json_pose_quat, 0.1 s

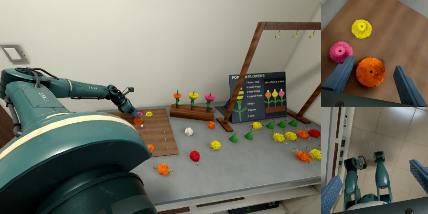R 388 -151 374, 0 0 -100, 0 -100 0, 110. L 311 647 67, 58 -10 -81, -16 -99 1, 65. Base. Head 55 32. Camera 81 73 497, 49 69 -54, 82 -58 0
{"right": {"position": [0.388, -0.151, 0.374], "rotation": [0.000, 1.000, 0.000, 0.000], "gripper": 0.110}, "left": {"position": [0.311, 0.647, 0.067], "rotation": [0.027, 0.949, -0.073, 0.306], "gripper": 0.065}, "base": [0.000, 0.000, 0.000], "head": [0.955, 0.565]}

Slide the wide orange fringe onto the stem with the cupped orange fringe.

{"left": {"position": [0.312, 0.646, 0.060]}}
